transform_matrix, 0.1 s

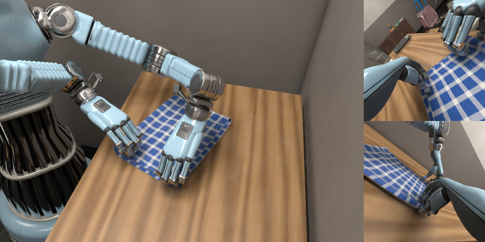R 431 223 25, 10 2 -100, 91 39 10, 28, tips 17 68 128, 25 113 128, 7 112 127, -12 112 123, -28 116 107. L 584 305 24, -8 21 -97, -41 88 22, 30, tips 16 -66 126, 24 -112 127, 7 -112 127, -11 -113 122, -27 -116 106. Camera 1103 -14 752, -62 40 -67, 53 85 2
right matrix: -0.394 0.914 0.098 0.431 0.919 0.394 0.018 0.223 -0.022 0.097 -0.995 0.025; gripper: 0.028; thumb: 0.017 0.068 0.128; index: 0.025 0.113 0.128; middle: 0.007 0.112 0.127; ring: -0.012 0.112 0.123; little: -0.028 0.116 0.107
left matrix: -0.909 -0.408 -0.081 0.584 -0.416 0.885 0.210 0.305 -0.015 0.225 -0.974 0.024; gripper: 0.030; thumb: 0.016 -0.066 0.126; index: 0.024 -0.112 0.127; middle: 0.007 -0.112 0.127; ring: -0.011 -0.113 0.122; little: -0.027 -0.116 0.106

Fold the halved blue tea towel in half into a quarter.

right matrix: -0.393 0.914 0.098 0.431 0.919 0.393 0.018 0.223 -0.022 0.098 -0.995 0.025; gripper: 0.041; thumb: 0.016 0.058 0.129; index: 0.024 0.118 0.128; middle: 0.007 0.117 0.128; ring: -0.012 0.118 0.122; little: -0.028 0.121 0.106
left matrix: -0.908 -0.410 -0.081 0.585 -0.418 0.883 0.214 0.305 -0.016 0.228 -0.974 0.023; gripper: 0.031; thumb: 0.016 -0.065 0.127; index: 0.024 -0.113 0.127; middle: 0.006 -0.112 0.128
